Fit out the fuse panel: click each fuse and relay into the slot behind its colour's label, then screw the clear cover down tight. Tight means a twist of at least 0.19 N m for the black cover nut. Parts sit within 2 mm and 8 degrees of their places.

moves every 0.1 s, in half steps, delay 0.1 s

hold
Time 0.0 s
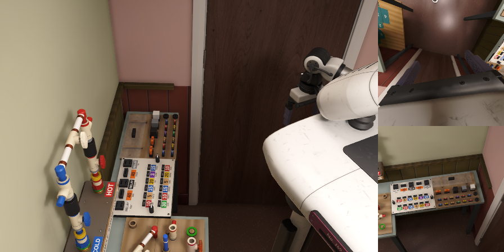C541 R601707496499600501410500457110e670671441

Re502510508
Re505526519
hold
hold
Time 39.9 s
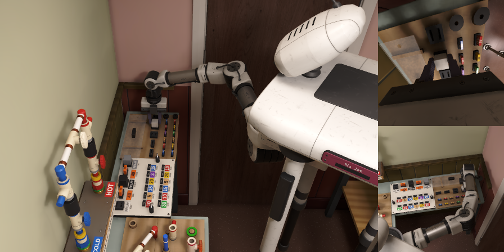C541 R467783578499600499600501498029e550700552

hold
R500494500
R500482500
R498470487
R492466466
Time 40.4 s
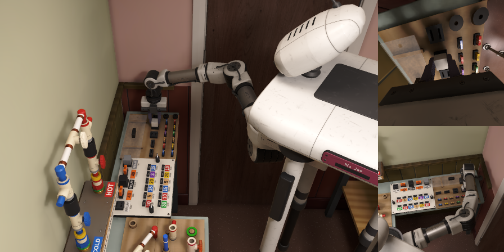C541 R466782578499600499600501498029e550699552

R486468439
R480470413
R478474398
R476476392
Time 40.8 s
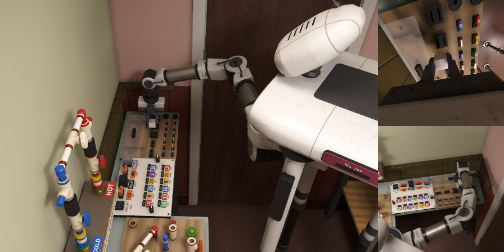C541 R464775567499600500600501498029e551693551

R476478392
R476478392e477484492
R476480392
R476482392
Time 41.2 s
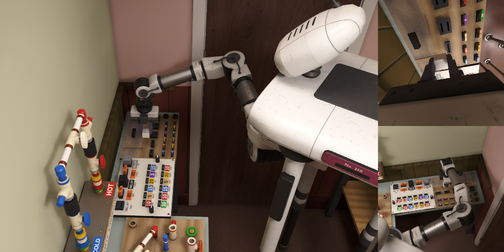C541 R459770544499600500600501498029e547688549

R476484392
R476486392
R476488392
R476490392
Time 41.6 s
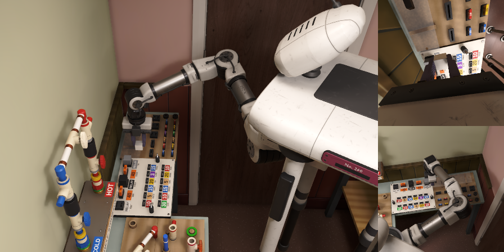C541 R454767522499600500600501498029e539685546

R475492389
R475494389
R474496391
R476500392
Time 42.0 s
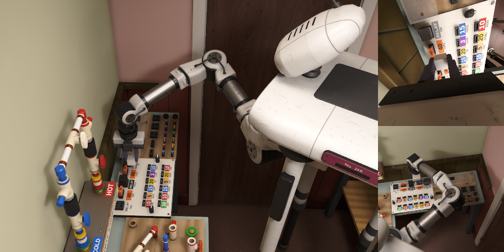C541 R449765499499600500600501498029e527682540

R476506392
R475514394
R477526402
R482538418
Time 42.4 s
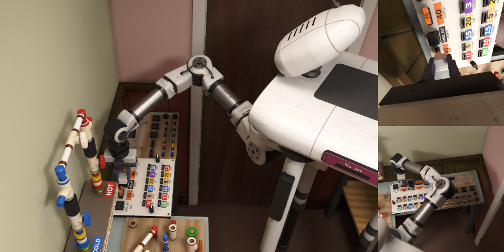C541 R444766476499600499600501498029e513683531

R488540445
R493536471
R497524489
hold
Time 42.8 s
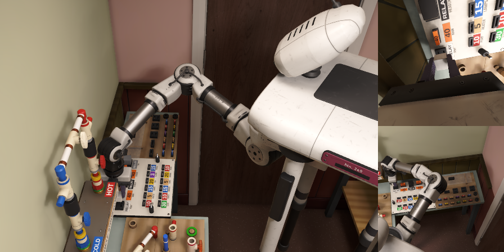C541 R441774464499600499600501498029e504687525

hold
hold
R500510500
R498520499
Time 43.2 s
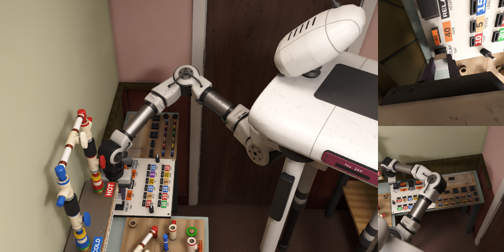C541 R441776463499600499600501498029e503688524

R498526499
R500528500
R500536500
R500552500
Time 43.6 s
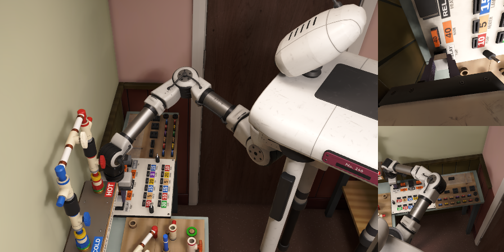C541 R441779463499600499600501498029e502690524

R500546500
R500542500
R500520500499500497500
R500506500501500498510
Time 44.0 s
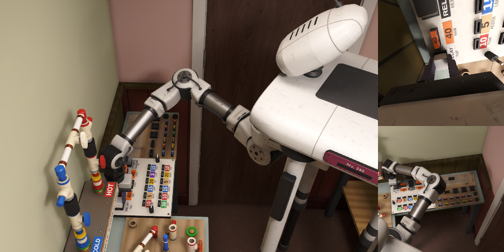C541 R441781463499600499600501498029e502692524

R500502500501500498508
R500500500
hold
hold
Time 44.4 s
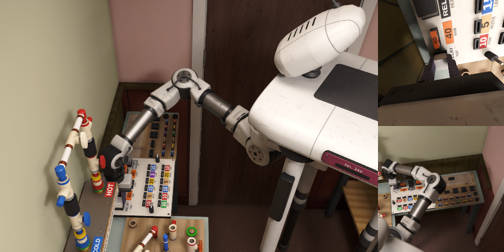C541 R441781463499600499600501498033e502691524

R500500500
R500500500500500500500
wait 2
R500488500
R501476503
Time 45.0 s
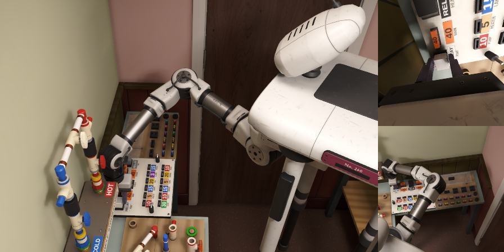C541 R441781463499600499600501498037e502691524

R508464514
R519462531
R532466557
R542472579500500500482e570484556
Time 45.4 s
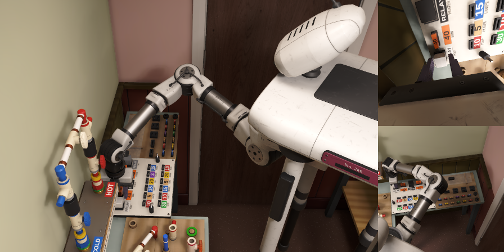C541 R443775466499600500600501498037e505687526

R551476593e582482558
R553480597e587482554
R553484597
R553488597
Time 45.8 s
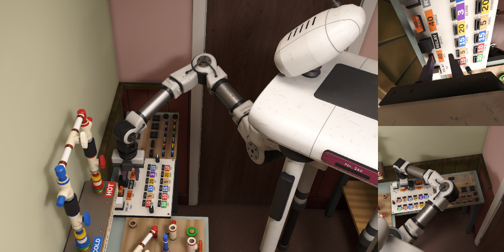C541 R452769484499600499600501498037e521683538

R553492597
R553496597
R553502597
R553508597
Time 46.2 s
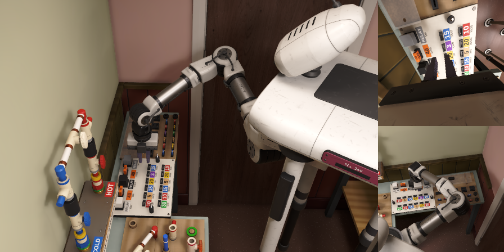C541 R463767505499600500600501498019e540680545

R553518597
R550528590
R541542574
R530550556
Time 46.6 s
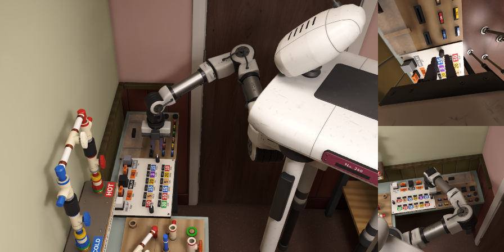C541 R474771524499600500600501498019e556681549

R516546532
R506534513
R501518503
R500506500
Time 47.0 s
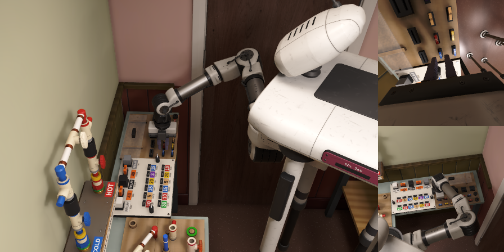C541 R478780532499600500600501498019e561686551

hold
R500500500498500499500
hold
hold
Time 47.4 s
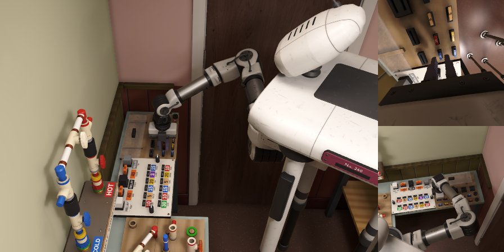C541 R478781532499600499600501498019e560687551

R498514499
R497528501500500500493
R497530501
R497522501
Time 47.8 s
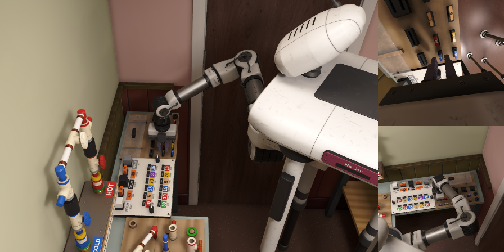C541 R478783532499600499600501498019e559688552

hold
R500504500
hold
R500500500500500500488
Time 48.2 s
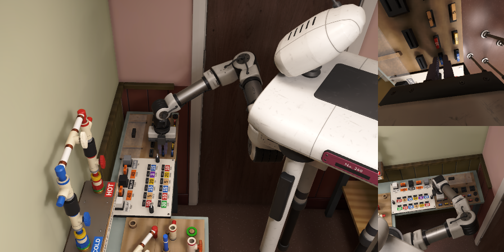C541 R478786533499600499600501498012e559690552

hold
hold
hold
R500494500
R500482500
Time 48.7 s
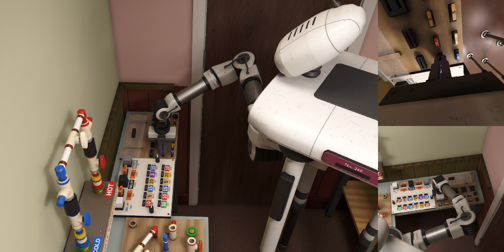C541 R478786533499600499600501498004e559690552

R499462497
R496438491
R493428475
R488430456e492468491
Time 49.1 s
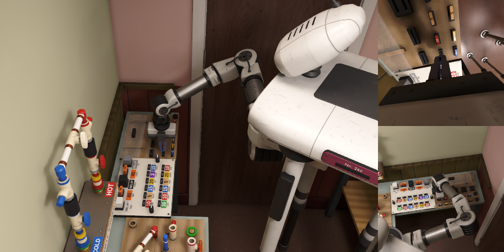C541 R477779532499600499600501498004e560686551

R481448436
R476466417
R473488402
R471504396
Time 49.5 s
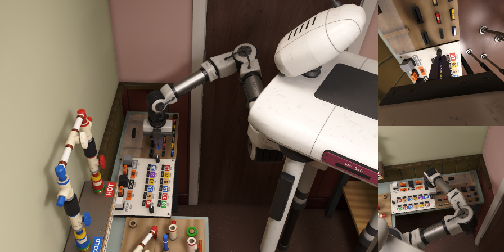C541 R474767520499600499600501498004e555680549

R471520396500500500500
R470532398
R473540406
R476544417
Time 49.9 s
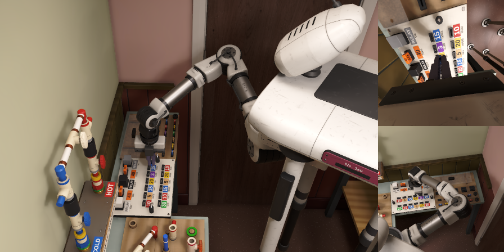C541 R468770498499600499600501498004e539680545

R483542437
R489534462
R495520484
R498508495
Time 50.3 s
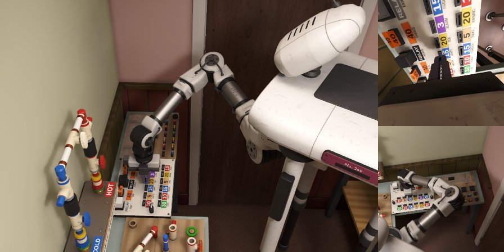C541 R464779484499600499600501498004e526685541

hold
hold
R499508502
R499516502
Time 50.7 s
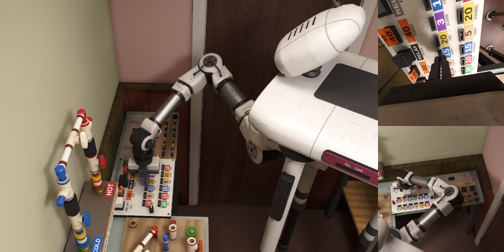C541 R464780484499600499600501498004e526686541

R497522501
R498526499
R500532500
R499540502
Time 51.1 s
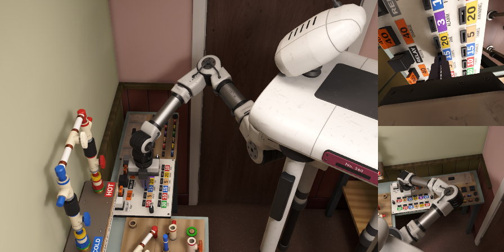C541 R464784484499600499600501498004e525688541

R499538502
R499534502
R499520502
R499506502501500498510
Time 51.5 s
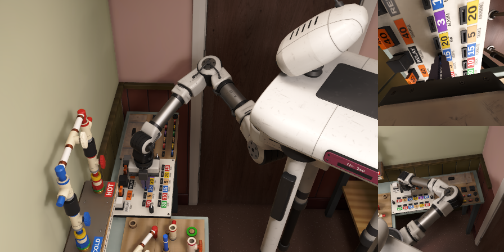C541 R464784484499600499600501498004e524689541

R499502502500500500508
R499500502
hold
hold
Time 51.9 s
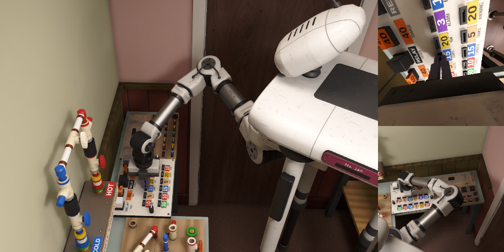C541 R464784484499600499600501498013e525688541

hold
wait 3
R500486500
R501474503
R504464521
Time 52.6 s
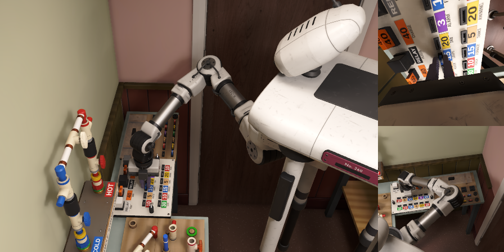C541 R464783484499600499600501498012e525688541

R510460543500500500506
R518460574
R525468594
R527476607
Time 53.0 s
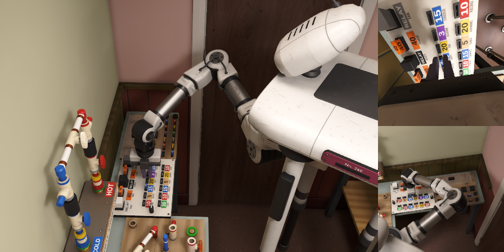C541 R466775492499600499600501498015e533683544

R527482610
R527488610
R526494612e567510515
R526506612
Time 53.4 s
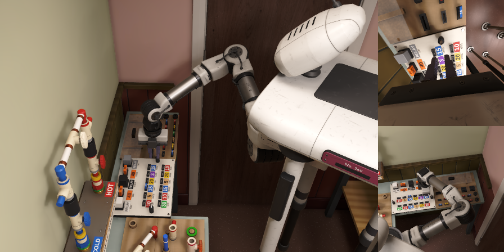C541 R471771515499600499600501498018e550680548

R527516607
R522530591
R517540572
R509542544
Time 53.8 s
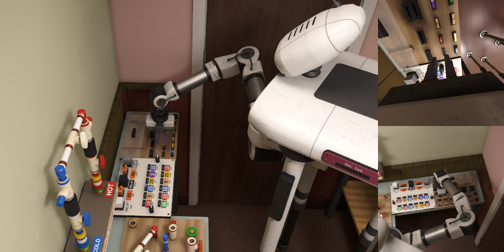C541 R476774537499600499600501498018e561684551

R504532521
R502518505
hold
hold
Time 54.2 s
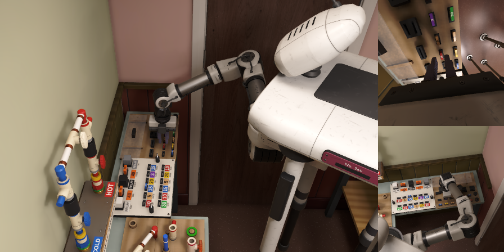C541 R478781543499600499600501498018e562688552

hold
R500514500
R501528498500500500493
R501530498
R500520500
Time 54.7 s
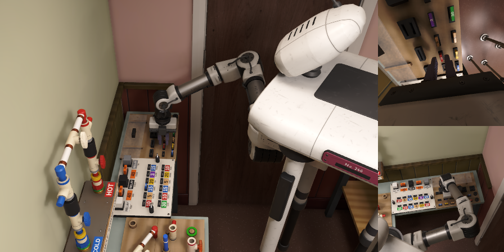C541 R478784543499600499600501498018e562690552

R500510500
hold
hold
R500500500500500500489
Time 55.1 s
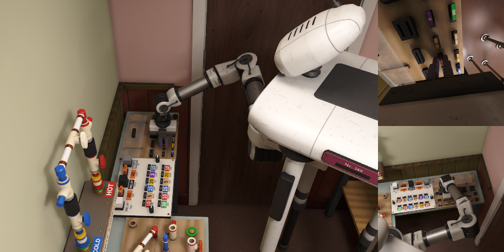C541 R478786543499600499600501498011e561691552

hold
hold
hold
R500498500
R500488500
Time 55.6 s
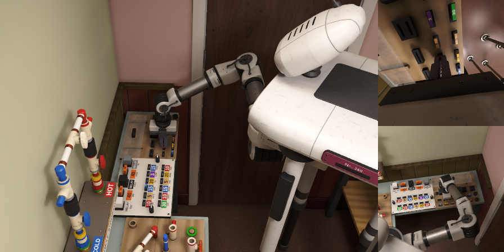C541 R478786543499600499600501498004e561691552

R500472500
R498450492
R496434479
R491432456
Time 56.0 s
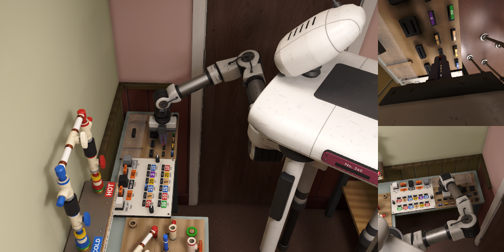C541 R478779542499600499600501498004e562688552

R487440433
R484456410
R481470400
R479486391e448492491
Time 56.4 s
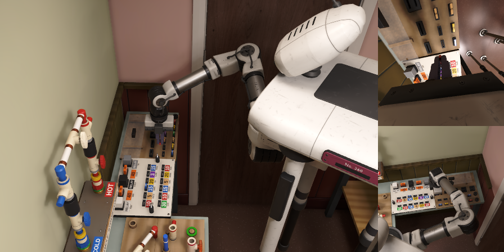C541 R475768527499600499600501498004e560680549

R478498389e444524498
R478506389e437530497
R479512391e428522489
R480516394500500500500e420510480
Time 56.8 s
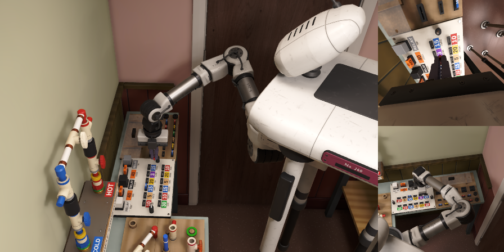C541 R471767504499600499600501498004e548682548

R480522394e415512475
R480526394e412516468
R479530396500500500500
R483534405
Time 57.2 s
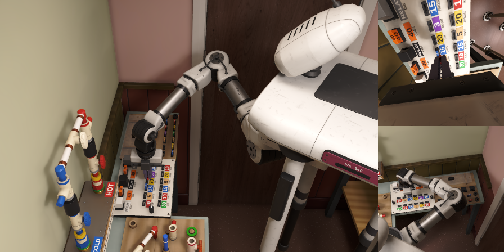C541 R466772482499600499600501498004e531684543

R484534419
R490530444
R493524468
R498512487
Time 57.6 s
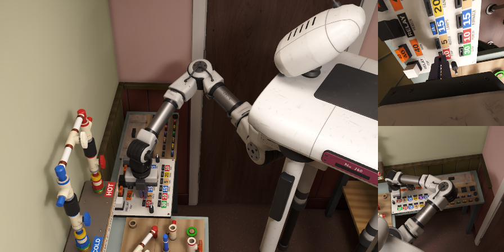C541 R464779467500600500600500498004e516689536

R499504497
hold
hold
R500510500
R499518497
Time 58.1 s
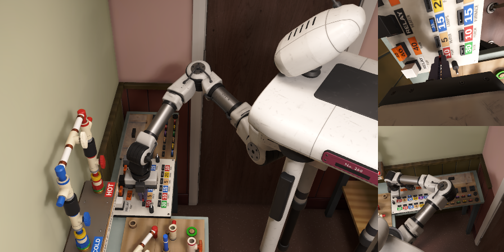C541 R463780466499600499600501498004e514690535

R499524497
R500526500
R499532502
R499540502
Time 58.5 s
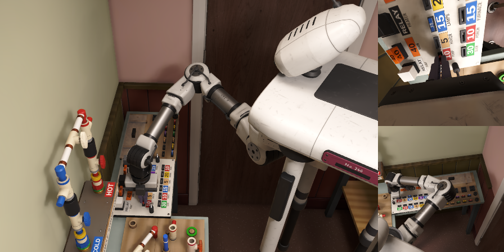C541 R463783466500600499600500498004e513692534

R499538502
R499536502
R499520502
R499506502501500498510
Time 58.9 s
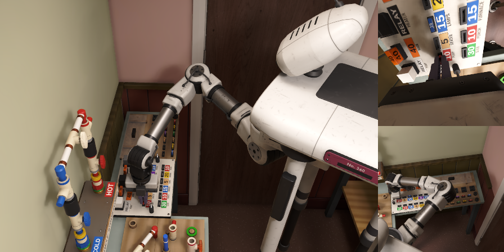C541 R463784466499600499600501498004e513693535

R499502502503500499508
R499500502502500501500
hold
hold
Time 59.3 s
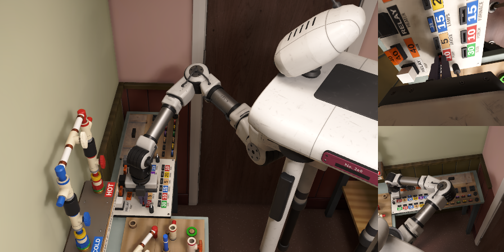C541 R463784466500600499600500498010e513692534

hold
hold
hold
hold
R500486500
